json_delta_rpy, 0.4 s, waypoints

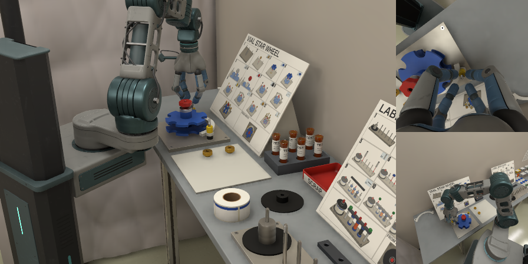R 432 -24 95, 1 0 -100, 97 -23 1, 28, tips 0 -24 157, 24 0 157, 0 24 157, -24 0 157. Base. Camera -757 -1177 687, 66 63 -40, 68 -73 -4

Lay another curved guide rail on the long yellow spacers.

{"arm": {"position": {"x": 1.5, "y": 1.1, "z": 6.0}, "rotation": {"roll": -0.1, "pitch": 0.2, "yaw": -0.1}, "thumb": {"thumb_x": 0.0, "thumb_y": -2.0, "thumb_z": 0.0}, "index": {"index_x": 2.1, "index_y": 0.0, "index_z": 0.0}, "middle": {"middle_x": 0.0, "middle_y": 1.9, "middle_z": 0.0}, "ring": {"ring_x": -2.1, "ring_y": 0.0, "ring_z": 0.0}}, "base": {"forward": 0.2, "left": 0.0, "turn_left": 0.0}}
